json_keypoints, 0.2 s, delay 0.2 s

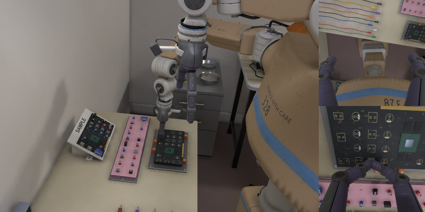R 329 -393 48, 0 0 -100, 21 98 0, 0, tips 0 -6 146, 0 5 145. L 346 10 470, 0 0 -100, 0 -100 0, 126, tips 0 75 146, 0 -74 147. Base. Camera 493 626 848, -12 -83 -54, -99 11 6
{"right": {"points": [329.5, -392.9, 168.0, 327.2, -402.4, 48.0, 331.4, -382.9, 48.0], "thumb": [0.0, -6.4, 145.8], "index": [0.0, 4.6, 145.0]}, "left": {"points": [346.5, 9.5, 590.0, 346.2, -63.3, 469.8, 346.2, 82.8, 470.1], "thumb": [0.0, 74.6, 146.0], "index": [0.0, -74.1, 146.5]}, "base": [0.0, 0.0, 0.000]}

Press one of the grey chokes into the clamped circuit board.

{"right": {"points": [337.2, -413.1, 182.9, 335.9, -440.0, 62.8, 337.2, -385.2, 63.0], "thumb": [0.0, -28.5, 145.5], "index": [0.0, 28.2, 146.6]}, "left": {"points": [347.5, 7.6, 590.1, 347.3, -65.2, 469.9, 347.3, 80.9, 470.3]}, "base": [0.1, 0.0, 0.000]}
